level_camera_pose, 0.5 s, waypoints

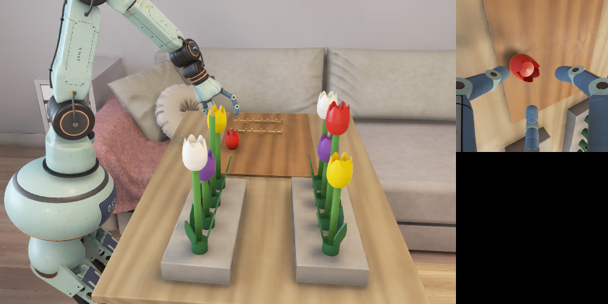R -18 545 1347, 49 87 -2, 68 -39 -63, 67, tips 0 -42 147, 36 21 147, -36 21 146. Base. Camera 665, -1 45 89, 100 1 0
R495636587549587498568461437067t500500500i500500500m500500500 B500500500

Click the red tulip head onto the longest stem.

R501653586548587498568461437067
